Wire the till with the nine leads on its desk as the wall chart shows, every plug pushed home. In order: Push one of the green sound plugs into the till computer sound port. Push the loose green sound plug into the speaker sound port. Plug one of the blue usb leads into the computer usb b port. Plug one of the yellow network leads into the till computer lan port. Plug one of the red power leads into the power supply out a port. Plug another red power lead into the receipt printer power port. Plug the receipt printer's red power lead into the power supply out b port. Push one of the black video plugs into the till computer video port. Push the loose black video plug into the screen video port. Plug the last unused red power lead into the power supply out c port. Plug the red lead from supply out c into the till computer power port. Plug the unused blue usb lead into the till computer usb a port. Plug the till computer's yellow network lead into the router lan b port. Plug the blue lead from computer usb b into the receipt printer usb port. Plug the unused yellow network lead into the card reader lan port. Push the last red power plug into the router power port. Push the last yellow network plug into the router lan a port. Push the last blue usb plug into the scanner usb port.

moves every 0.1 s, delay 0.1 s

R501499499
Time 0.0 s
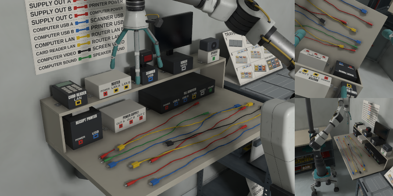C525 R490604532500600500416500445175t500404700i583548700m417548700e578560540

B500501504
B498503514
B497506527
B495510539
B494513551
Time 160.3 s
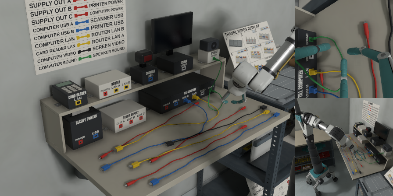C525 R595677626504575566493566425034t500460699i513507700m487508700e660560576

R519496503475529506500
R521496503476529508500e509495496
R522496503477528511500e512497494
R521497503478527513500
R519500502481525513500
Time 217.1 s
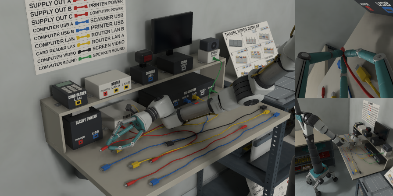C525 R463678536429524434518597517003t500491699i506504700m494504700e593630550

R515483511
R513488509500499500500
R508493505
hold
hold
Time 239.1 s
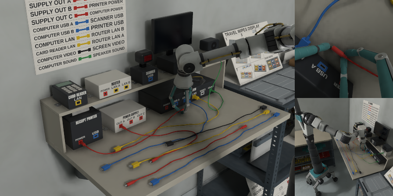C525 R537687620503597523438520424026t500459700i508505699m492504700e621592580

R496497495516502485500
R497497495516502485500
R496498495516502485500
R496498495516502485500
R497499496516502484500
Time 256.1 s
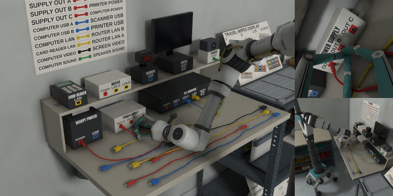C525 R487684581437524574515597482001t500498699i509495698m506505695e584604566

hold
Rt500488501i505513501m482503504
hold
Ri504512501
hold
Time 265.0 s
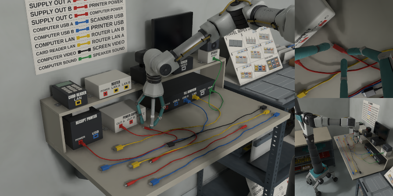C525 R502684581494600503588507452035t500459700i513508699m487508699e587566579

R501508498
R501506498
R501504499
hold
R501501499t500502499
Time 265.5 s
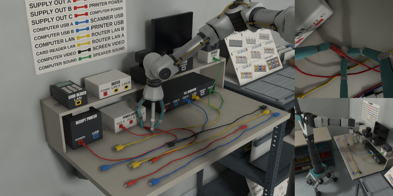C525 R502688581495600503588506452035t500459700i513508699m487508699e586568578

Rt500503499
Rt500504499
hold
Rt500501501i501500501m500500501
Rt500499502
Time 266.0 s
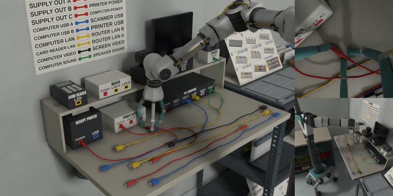C525 R502688581495600503588506452033t500462699i513508699m487508699e586568578

Rt500497502i492495501m509495501
Rt500496501i487492500m514492500
Rt500496500i485492499m515492499
R500500499t500498499i487493498m512493498
Rt500501498i490497496m506498497
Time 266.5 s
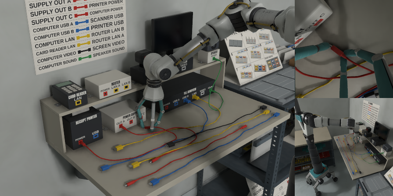C525 R503688580495600503588506452022t500457701i505502701m496501701e586568578

Rt500503499i498502497m498503498
Ri502503498m497505499
Rt500502500i504503499
Rt500503501i503502500m499503500
Rm497505500
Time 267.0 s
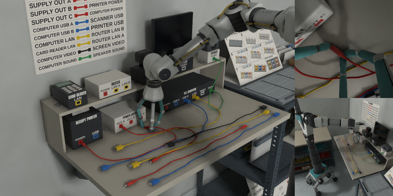C525 R502688581495600503588506452023t500459699i506503699m494502699e586568578

Rt500503501m496506500
Rm498502500
Rt500501499m501499500
Rt500500498m502497500
R502499499501501501500t500499498
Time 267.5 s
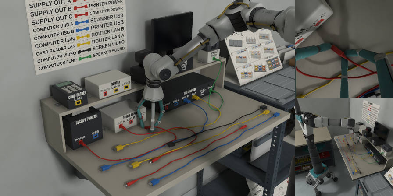C525 R502688581495600503588506452026t500461700i507504699m492506699e586568578

R502498498503501505500t500498499
R504498498505500510500t500497500m500498500
R505497497508500515500t500499501m500498501
R506497496510500518500
R506497495510500520500t500502501m500501500
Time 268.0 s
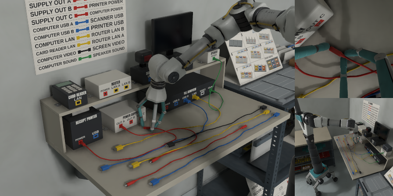C525 R503688581482598511586521453026t500458699i507504699m492503700e596569581

R505498494510499521500
R505498495510499521500
R505498495511500521500
R505498496511500521500
R504498496511500521500
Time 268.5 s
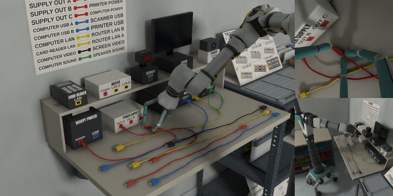C525 R503687581457587524576549458025t500460700i507504699m492504700e609575583

R504499496511499521500
R504499496511499521500
R504500496511499521500
R504500496511499521500e508522494
R503501497511499521500e503523493
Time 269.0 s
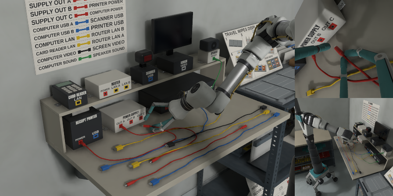C525 R503685581432562538555578470026t500460700i507504699m492504700e619587581

R502500496509499518500
R501499497506499512500
R501498498
hold
hold
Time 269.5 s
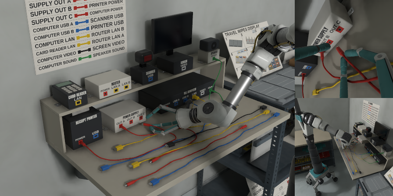C525 R503685580421544543538590479026t500460700i507504699m492504700e619592579

hold
R501498498503500505500
R502498498506500510500
R503498497507500514500
R503498497507500514500
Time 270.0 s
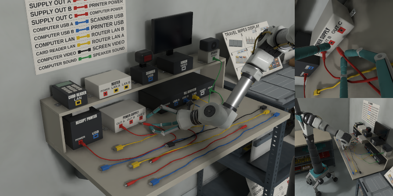C525 R503684580419538544534592482026t500460700i507504699m492504700e619594579

R502498497505500510500
hold
R501498499
hold
hold
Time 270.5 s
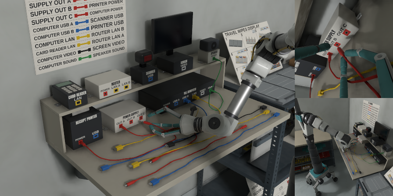C525 R504683580415524547521597488026t500460700i507504699m492504700e618599577

Rt500506501
hold
Rt500506501
Rt500507501
Rt500507500
Rt500508500
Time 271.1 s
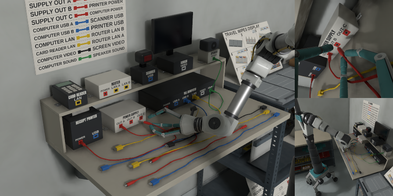C525 R504683580415524547521597488020t500468701i507504699m492504700e618599577

Rt500509500
Rt500508500
Rt500509499
Rt500509499
Rt500507499
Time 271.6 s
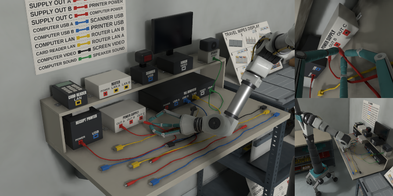C525 R504683580415524547521597488011t500482701i507504699m492504700e618599577

hold
hold
Rt500503500i498499500
Rm502499500
hold
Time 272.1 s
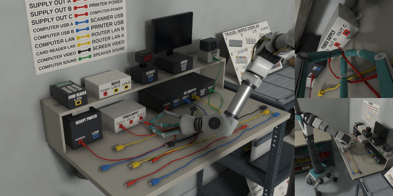C525 R504683580415524547521597488006t500490700i507504699m492505700e618599577

Rt500502499i498498500m504497499
Rt500503499i497497500m506496499
Rt500504498i496496499m507495498
Rt500505498i495496498m508495497
Ri494496497m508495496
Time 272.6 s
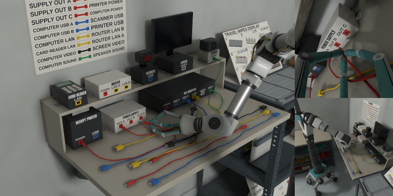C525 R504683580415524547521597488003t500491700i507503700m494503700e618599577

Rt500506498i493497496
hold
hold
hold
R502490498
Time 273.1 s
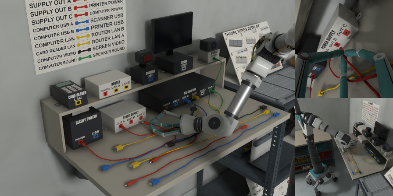C525 R504683580415524547521597488003t500491699i507503699m494503700e618599577

R504483497
R510477494
R515478491
R517483490e512489504
R515488491501500501500e508492503
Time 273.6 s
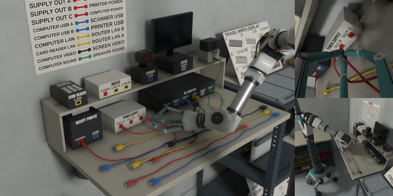C525 R507676578415525547522597488003t500491699i507503699m494503700e623595579

R509493494
R504496496
hold
hold
hold
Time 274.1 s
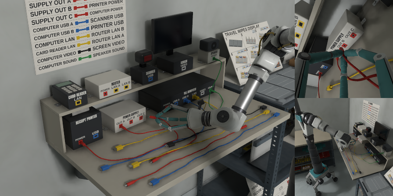C525 R510674576415524547521597489003t500491699i507503699m494503700e623594579

R495500495500505500500
R488501490500510500500
R481503484500516500500
R476504482500520500500
R475505481500522500500
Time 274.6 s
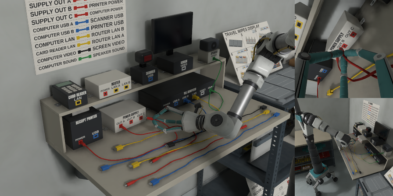C525 R505675573423524560518597485003t500491699i507503699m494504700e614603575

R475506483500522499500
R475510490501518499500
R476514498501514499500
R480516506500509500500
R484515510e484507490
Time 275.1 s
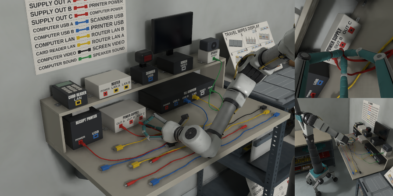C525 R496680571440524576515597482003t500491699i507503699m494504700e599615565

R491510508
hold
hold
hold
R497497505500501500500
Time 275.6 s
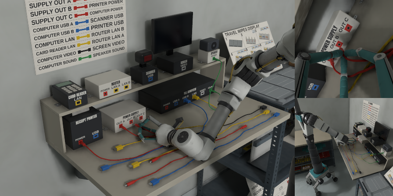C525 R493683574442524578514597481003t500491699i507503699m494504700e595617563

R494496510500502500500
R492496511501503500500
R493498507
R496498503
R499498501500500500500
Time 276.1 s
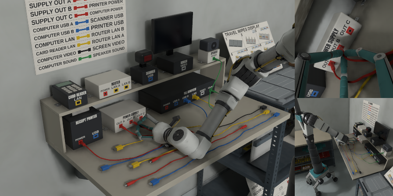C525 R490683578444523579514597481003t500491699i507503699m494504700e593617562

hold
hold
R498500499
R496502500
R496502500
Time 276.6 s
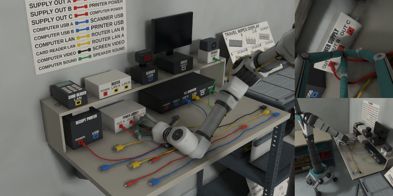C525 R490683578444524579514597481003t500491699i507503699m494504700e593617562

R497500500
R499499501
R499499501500499500500
R500500502500495500500
R500500503500492500500
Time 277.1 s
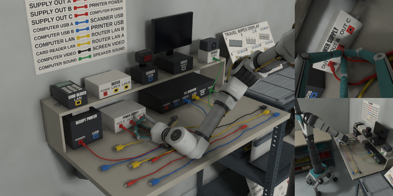C525 R488684579443524578514597481003t500491699i507503699m494504700e593617562

R501500503500493500500
hold
hold
hold
hold
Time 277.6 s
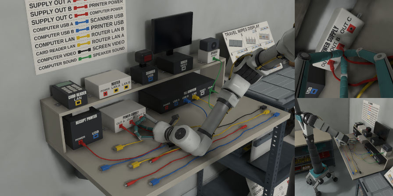C525 R488684579438524575516597482003t500491699i506504699m494504700e595615564

Rt500503500i495497498m504497497
Rt500505501i492495497m505496497
Rt500504501i489494495m506495496
Rt500505500m509493495
Rt500507498i489493495m510492495
Rt500509497
